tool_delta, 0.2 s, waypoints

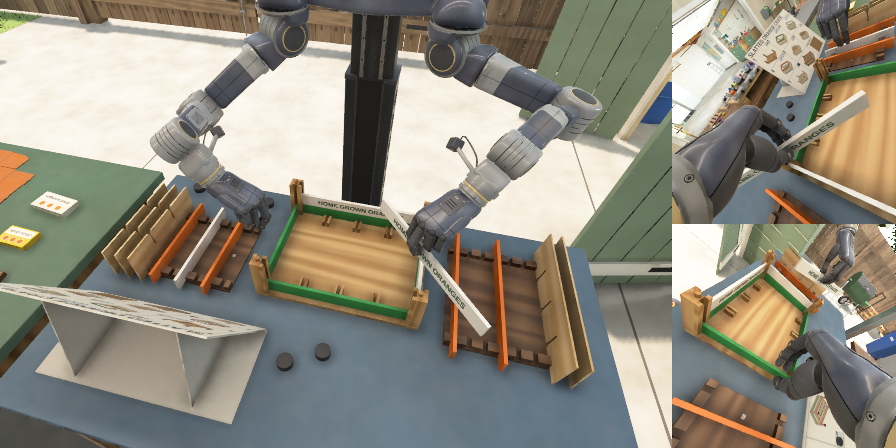R -183 611 582, 2 100 -1, 97 -3 -24, 14, tips 15 32 124, 23 61 125, 6 62 125, -10 41 66, -22 39 60. L 175 565 474, -15 99 -4, 86 16 48, 3, tips 15 -38 124, 24 -56 125, 6 -56 125, -10 -42 56, -22 -42 51. Base. Camera 749, 1 73 69, 100 -1 0

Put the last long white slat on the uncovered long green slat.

R493449501500500500499t500500500i500500500m500500500r500500500l500501500 L515464506500498481497t502480492i497509496m499508496r500500500l501500500 B500500500
